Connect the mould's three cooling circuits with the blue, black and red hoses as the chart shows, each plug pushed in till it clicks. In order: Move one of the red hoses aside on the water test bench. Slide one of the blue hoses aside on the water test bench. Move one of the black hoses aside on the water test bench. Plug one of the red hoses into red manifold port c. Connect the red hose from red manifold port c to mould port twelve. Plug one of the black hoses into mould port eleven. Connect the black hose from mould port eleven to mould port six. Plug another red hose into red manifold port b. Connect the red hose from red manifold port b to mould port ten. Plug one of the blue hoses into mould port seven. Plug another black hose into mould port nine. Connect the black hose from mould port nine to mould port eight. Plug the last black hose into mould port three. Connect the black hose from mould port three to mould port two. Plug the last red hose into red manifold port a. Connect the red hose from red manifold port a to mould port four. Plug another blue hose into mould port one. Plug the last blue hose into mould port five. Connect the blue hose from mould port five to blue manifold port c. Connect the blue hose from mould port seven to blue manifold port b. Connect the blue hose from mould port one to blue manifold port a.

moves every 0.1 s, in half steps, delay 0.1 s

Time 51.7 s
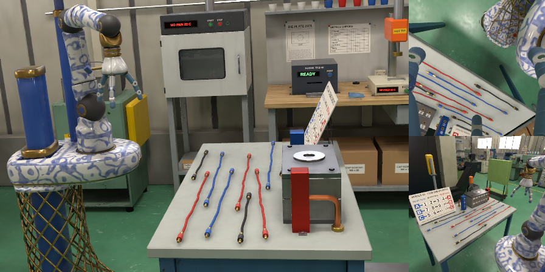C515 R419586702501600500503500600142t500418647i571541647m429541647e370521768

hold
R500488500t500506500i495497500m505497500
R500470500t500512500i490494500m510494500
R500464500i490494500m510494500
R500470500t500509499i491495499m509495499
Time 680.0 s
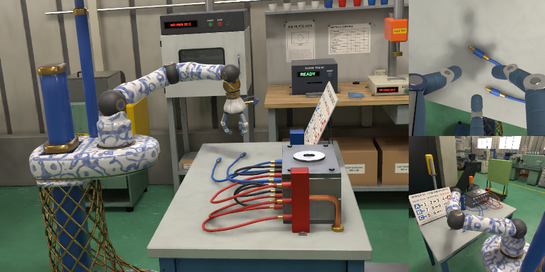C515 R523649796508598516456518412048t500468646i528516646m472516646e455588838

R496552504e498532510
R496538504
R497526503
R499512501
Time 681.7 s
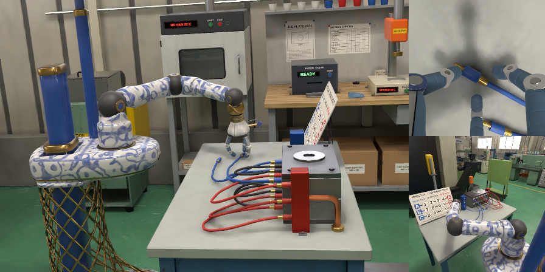C515 R526669796508598516456517412048t500468646i528516646m472516646e458598837

hold
R500502500
R500506500
R500510500
R500510500
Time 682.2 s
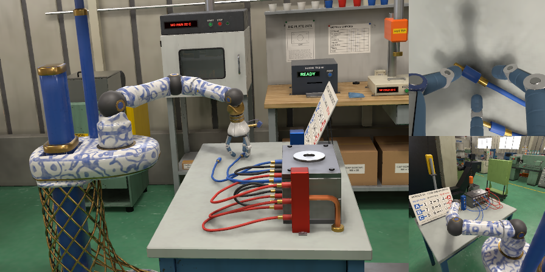C515 R526670796508598516456517412048t500468646i528516646m472516646e458599837

R500510500
R500510500
Rt500502501
R500506500
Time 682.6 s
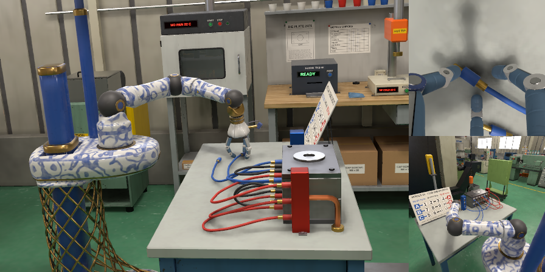C515 R526671796508598516456518412049t500466646i528515646m472516646e458599837

Rm500500501
Rt500503500i500501500
hold
R500508500t500504500
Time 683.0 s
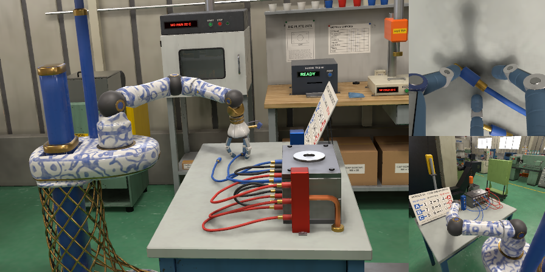C515 R526671796508598516456518412049t500466647i528516646m473516646e458599837

Rt500504499
hold
Rt500503499
hold
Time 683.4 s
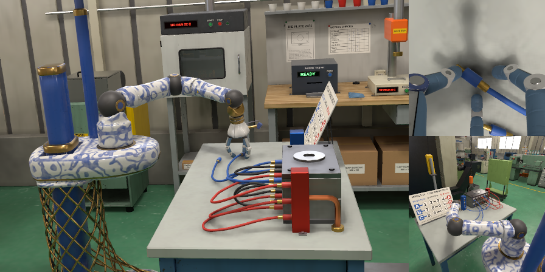C515 R526671796508598516456518412046t500469646i528516646m473516646e458599837

Rt500501500i500500501m499501501
Rt500503500i498499500m502499500
R501508499501500499500t500508500i493496500m507496500
R500508497504500499500t500512500i490494500m510494500
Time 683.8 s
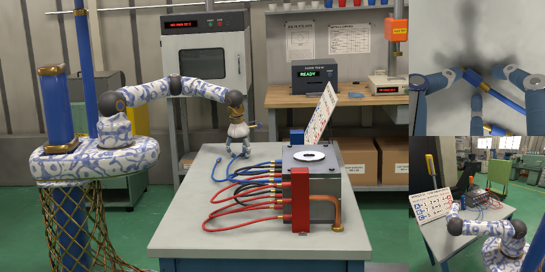C515 R526671796508598516456518412043t500471647i526515646m474515646e458599837

R499508499506500497500t500499500i490495500m510495500
R499506499506500497500t500495500i490495500m510495500
R499506499504500499500i490495500m510495500
R499506499504500499500t500506499i499500499m501500499
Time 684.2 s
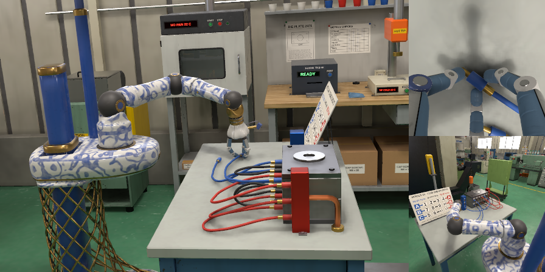C515 R526671796510597520457523413026t500471646i515508646m485508646e459598836

R499506499506498497500t500511498i497499497m503499497
R500506500506498497500t500513497i495498495m505498495
R499504499504500499500t500511497i493497496m507497496
R499502499506500497500i492496497m508497497
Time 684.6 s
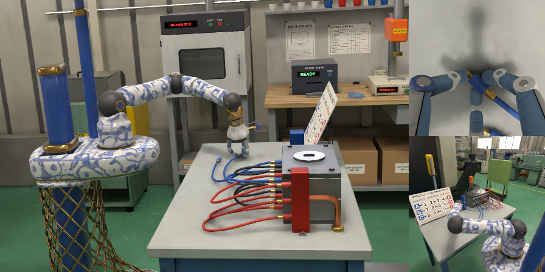C515 R526671796512596524458527413020t500479646i515508644m486507644e460597835

R499500499509500495500
R497500497514500492500
R497500497520500490500i492497496m508497496
R499498496525500488500t500503499e518492478
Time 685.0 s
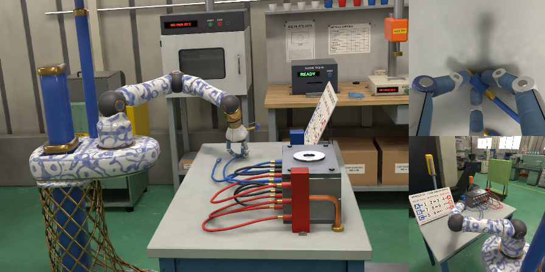C515 R526671796517592534460538417018t500481645i515507645m486507645e462594833

R497498494529500487500i491498496m508498496
R497500494533500486500
R497498494532500484500i491499496m509499496
R497500494532500484500
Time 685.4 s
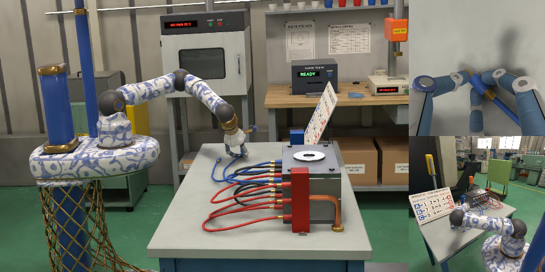C515 R526670795527580554465560428017t500481645i514508645m486507644e467592826

R496500496532500484500i491499496
R497500494532500484500i490499496
R497502494533500486500m509499497e529492440
R497500494532500484500t500501499e530486429
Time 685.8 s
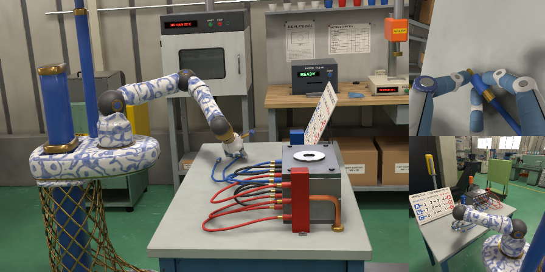C515 R525670795535561571473579445016t500483644i514509645m487507644e473591814

R497498494528500486500t500502499i494496497m506497497e524482432
R496496496522498491500e518484440
R497496497516498494500
R500498497512500495500e508498471
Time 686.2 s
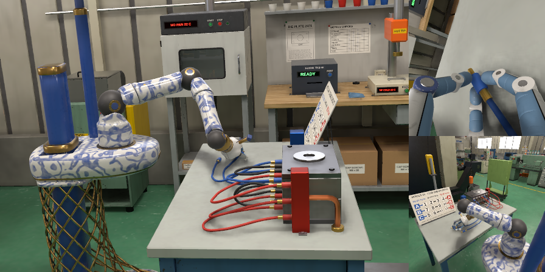C515 R525669794539545580481589460015t500484644i514507645m487506644e477588802

Rm505499498
hold
hold
Rt500502499
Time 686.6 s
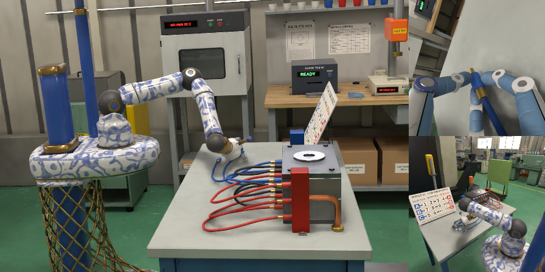C515 R525669794540542581481591462014t500484644i513508644m487507644e478588800

hold
Rt500501500i497499499m502499499
Rt500500501i500499500m500499500
Rt500499500i501500500m499500500
Rt500498500i502501500m499501500
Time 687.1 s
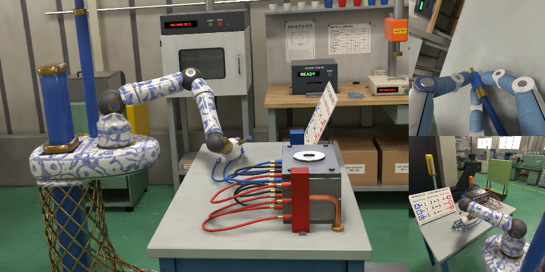C515 R525669794540543581481590462015t500483645i514508645m487507644e478588800

Rt500497500i502501500m498501500
Rt500496500i502501500m498502500
Rt500490501i509505501m490506501
Rt500489501i510506501m489507501
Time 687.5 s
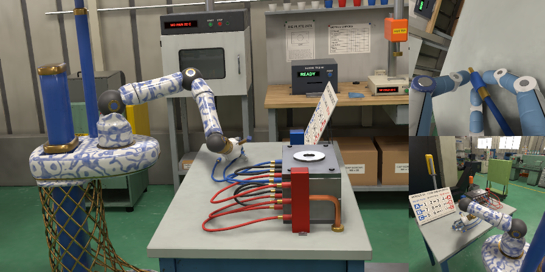C515 R525669794540543581481590462022t500480644i516509645m484508645e478588800

Rt500491501i510506501m490506501
Rt500495501m494504501
Ri505503501m495504501
Ri504503501m496504502
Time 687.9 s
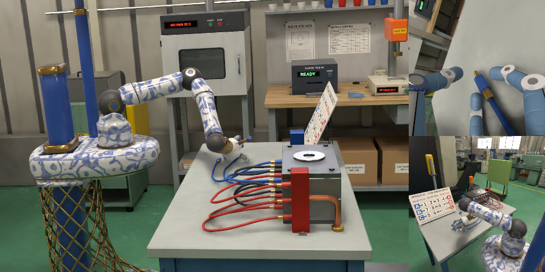C515 R525669794540543581481590462044t500469646i526514646m474514646e478588800

Rt500499501i504504501m496504502
Rm496504502
Rm497504501
Rm497505501
R499492501i502504501m498505500e499484490
R499472501e493458487
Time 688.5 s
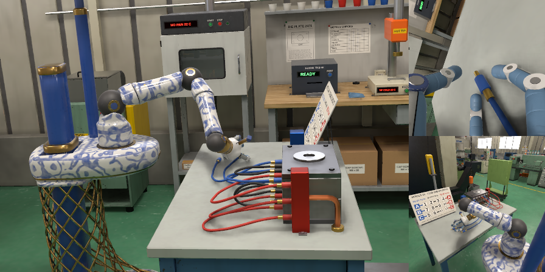C515 R525668794540543581481590462050t500468647i529517647m471517647e478586799

R499462501493500504500i500501500m499502500e486448499
R497472503481500509500i498498500m501498500
R497484506472500514500
R497492506468498516500
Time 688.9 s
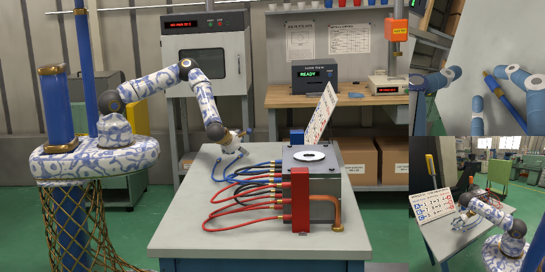C515 R525663794537555575476584451050t500468647i528517647m471518647e473576804

R497494506468498516500m501498500
R497494506467500517500e466480558
R498492507467500517500
R498494507465500516500
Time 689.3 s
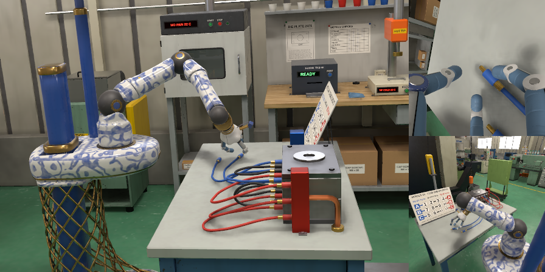C515 R524662795528575559467566432048t500468647i528516647m472516647e467571815

R498496507465500516500
R497494508467500517500e467502552
R498494507467500517500e471512551
R498496507467500517500
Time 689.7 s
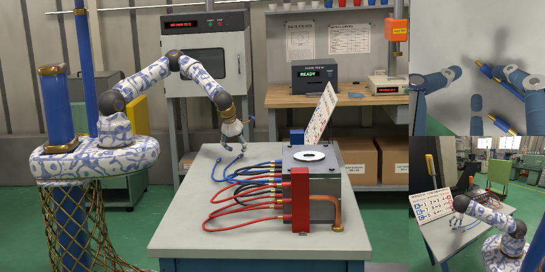C515 R523661796518591538460542419048t500468647i528516647m472516647e460571826

R498498507470500514500
R498498504473500512500
R498496504478500509500
R500498503486500508500
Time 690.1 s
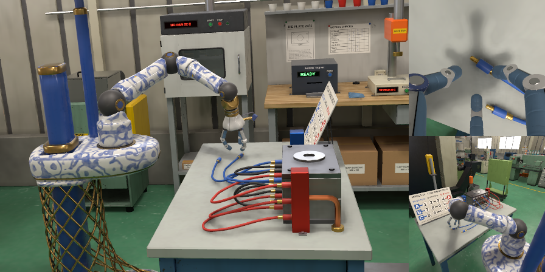C515 R522661797510598519457521412048t500468647i528516647m472516647e455574833

R500500503491500505500
hold
hold
hold
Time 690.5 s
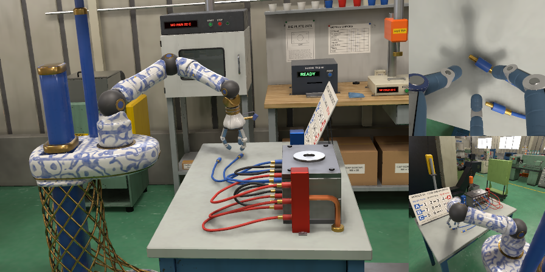C515 R522661797507599515457517412048t500468647i528516647m472516647e455576834

R502510490
R504520483501502499500
R505528482e514518492
R503530486e513522496
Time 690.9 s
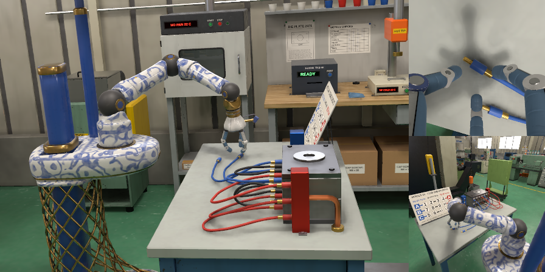C515 R523665794508598516456518412048t500468647i528516647m472516647e457578833

R503524492
R500516497
R500508500
hold
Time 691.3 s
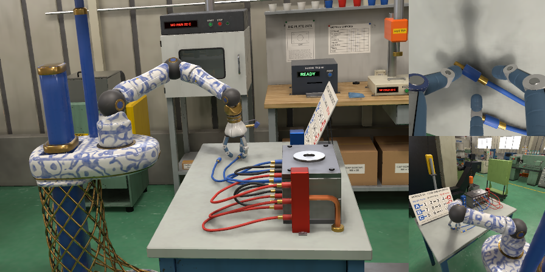C515 R523669793508598516456518412048t500468647i528516647m472516647e459580832

hold
hold
R500502500
R500508500
R500512500
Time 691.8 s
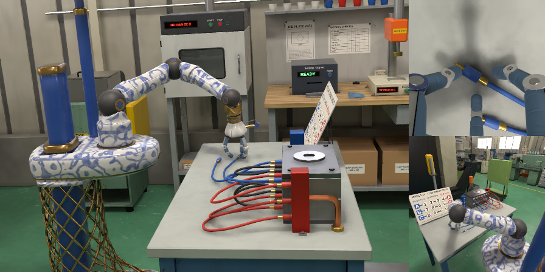C515 R523670793508598516456518412048t500468647i528516647m472516647e459581832

R500510500
R499508499
hold
Ri500500499m500501499
Rt500502499
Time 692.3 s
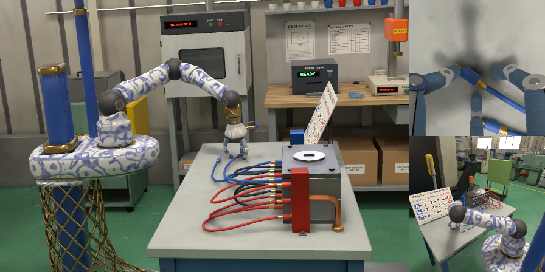C515 R523670793508598516456518412049t500466647i528516647m472515647e459581832

R500508500t500503499m501501499
hold
Rm500500501
Rt500503500i500501501
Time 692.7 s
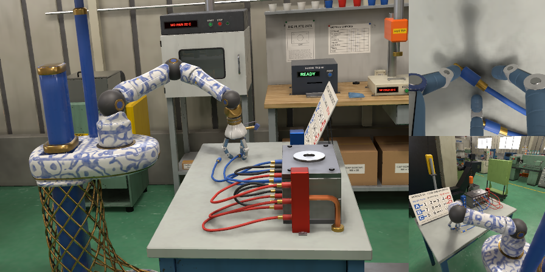C515 R523671793508598516456518412048t500467646i527516646m472516646e459581832

Rm500501501
hold
Rt500503500
Ri501501501
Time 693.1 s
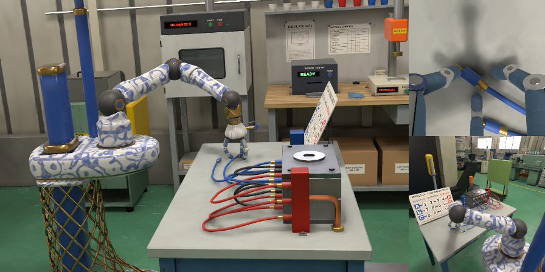C515 R523670793508598516456518412048t500467647i527516646m472516646e459581832

Rt500504500
R500506497500502500500t500501500i496497500m505498500
R499506496501502499500t500500499i491494500m509495500
R497506497504500499500t500499500i489494500m510494500
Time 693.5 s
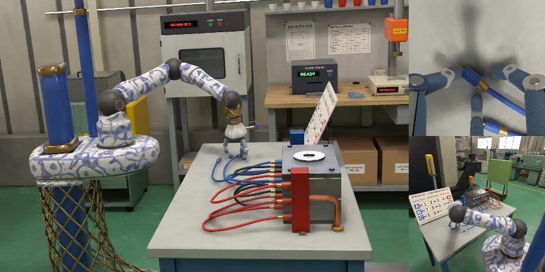C515 R523670793509598516455519412045t500468647i526515647m474515646e459581832

R499506499506500497500i489495500m510494500
R499506499506500497500t500499500i489495500m510494500
R499504499506500497500t500501500i497499500m503499500
R499504499506500497500t500506499i496498498m503499498
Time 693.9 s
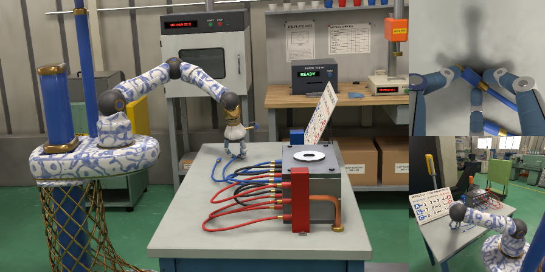C515 R523671793511597520456523413027t500467646i514507647m486508646e460579830

R499504499507500499500t500510498i494497496m506497496
R499504499507500499500t500511497i492496495m507496495
R499502499506500497500i492495495m507496496
R497502497507502496500
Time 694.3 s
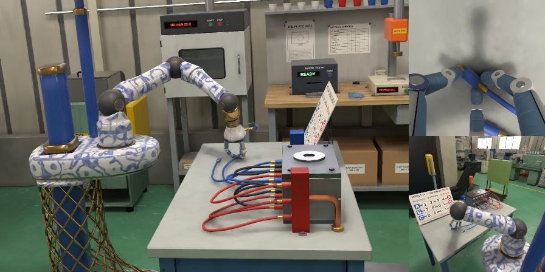C515 R523671792513596525457528414023t500470646i512508645m488507644e461578828

R497500497512500495500m506497497
R497498497517500492500i494495497
R499498496523500490500e517492471
R499498496526500487500
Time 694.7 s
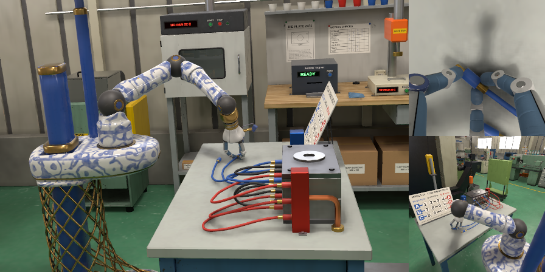C515 R523671792518592535458539418023t500470646i512508645m488507644e464576824

R497498494529500484500
R497498494532500484500
R497500494532500484500
R497500494532500484500e529512449
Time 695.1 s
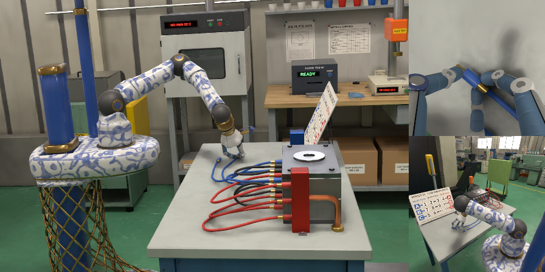C515 R523670792527580554464560429021t500472646i512507645m488507644e469575813

R497500494532500484500t500503500i492497496m507498498
R496500496532500484500t500501500i491498496m508499497
R496500496532500484500i491499496
R497500494529500487500t500502499i493498496m505498497
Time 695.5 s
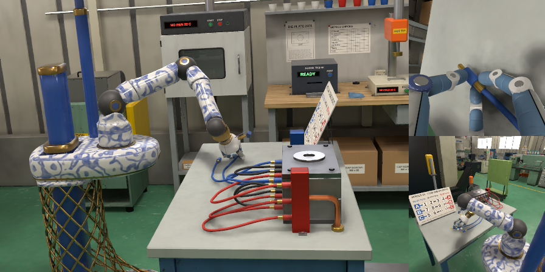C515 R522670791536561570472579446015t500477644i511504644m488505644e475579802

R497498494525500488500i494498497
R499498496520500490500t500501500
R497498497513500493500
R499498499507500496500
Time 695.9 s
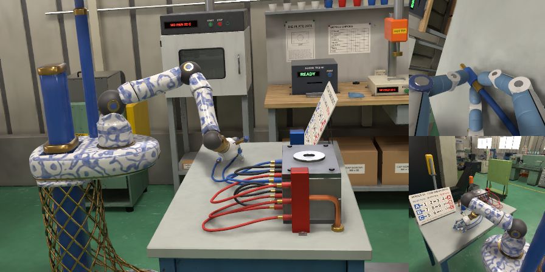C515 R522669791541545579479589460014t500479644i511504644m488504644e478582794

hold
R500500500
hold
hold
R500498500t500505498i488496494m512496494e499490487
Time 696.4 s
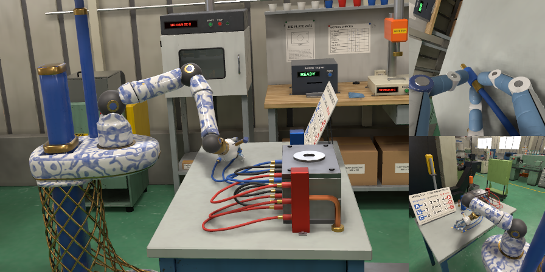C515 R522669791541543580480590462014t500479644i511504644m488504644e478582793

R500494500t500511494i481492487m519492488e498484483
R499490499t500511495i481492487m519491488e496480484
R500490500i481492487m519492488e496482487
R500486500t500507497
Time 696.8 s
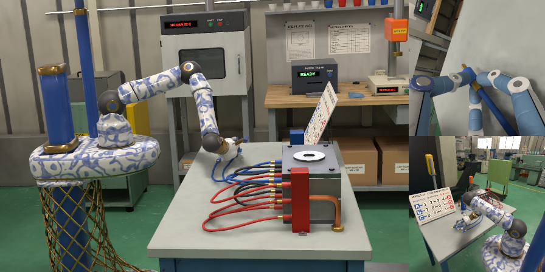C515 R522667791542543580480590462010t500482642i510503643m489503643e477578790

R499484499
R500484497499502501500
R502484496497508503500i481493488
R500480492494514505500
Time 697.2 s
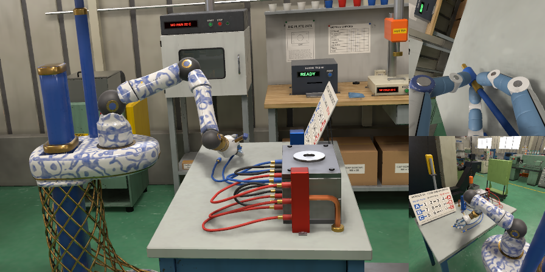C515 R522664790542544579479590462010t500482642i510502643m489503643e476575791

R502474490491518505500
R503470486490522507500
R504464483488526508500m519493488
R502458482488530511500e457442536
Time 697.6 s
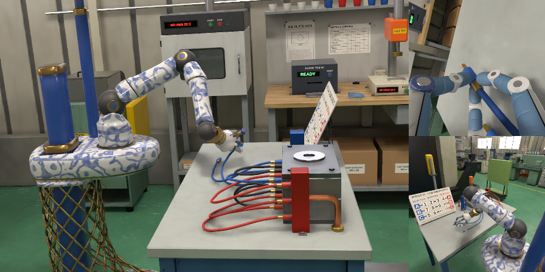C515 R523659787551551569469586460010t500482642i510502643m489503643e470564795

R504454480487532512500e450440540
R505454479485534514500i480494487e445438537
R505456479487534515500m520493487e440440536
R505458479489534515500e442448532
